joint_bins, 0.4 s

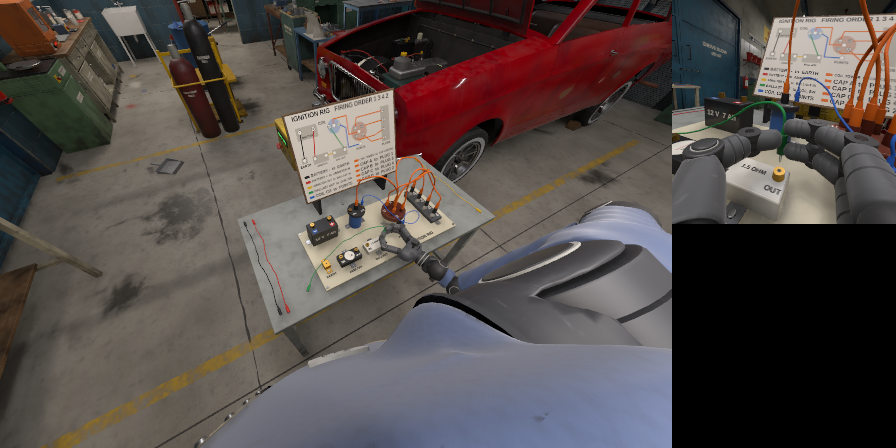R joints 15 71 -92 101 70 11 147, 553 -476 930, 94 33 3, 33 -94 6, 1, tips 0 -14 159, 15 9 160, -15 11 161. Torso joints 913. Base. Camera 121 -42 1721, 56 -26 -79, -43 -90 0

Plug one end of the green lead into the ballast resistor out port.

128 127 128 126 129 128 129 0 128 128 128 128 128 128 128 128 128 128 128 128 128
